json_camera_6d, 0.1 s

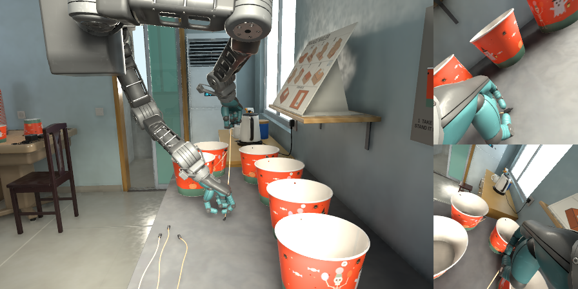R 51 -54 1104, 3 97 22, 43 -21 88, 0, tips 18 39 105, 19 55 107, 7 45 63, -10 43 56. L 10 231 963, 2 98 22, -100 1 7, 4, tips 18 -33 106, 18 -60 107, 6 -44 73, -10 -40 66. Base. Camera 453, -2 -98 -21
{"right": {"position": [0.051, -0.054, 1.104], "rotation": [-0.902, -0.072, 0.427, 0.432, -0.213, 0.876], "gripper": 0.000, "thumb": [0.018, 0.039, 0.105], "index": [0.019, 0.055, 0.107], "middle": [0.007, 0.045, 0.063], "ring": [-0.010, 0.043, 0.056]}, "left": {"position": [0.010, 0.231, 0.963], "rotation": [-0.063, 0.218, -0.974, -0.998, 0.007, 0.066], "gripper": 0.004, "thumb": [0.018, -0.033, 0.106], "index": [0.018, -0.060, 0.107], "middle": [0.006, -0.044, 0.073], "ring": [-0.010, -0.040, 0.066]}, "base": [0.000, 0.000, 0.000]}

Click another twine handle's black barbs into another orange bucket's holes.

{"right": {"position": [0.051, -0.054, 1.104], "rotation": [-0.902, -0.073, 0.427, 0.432, -0.213, 0.876], "gripper": 0.000, "thumb": [0.020, 0.055, 0.096], "index": [0.023, 0.037, 0.093], "middle": [0.007, 0.045, 0.063], "ring": [-0.010, 0.044, 0.056]}, "left": {"position": [0.023, 0.248, 0.973], "rotation": [-0.054, 0.218, -0.975, -0.998, 0.015, 0.058], "gripper": 0.005, "thumb": [0.018, -0.032, 0.106], "index": [0.018, -0.061, 0.107], "middle": [0.006, -0.044, 0.074], "ring": [-0.010, -0.040, 0.066]}, "base": [0.000, 0.000, 0.001]}
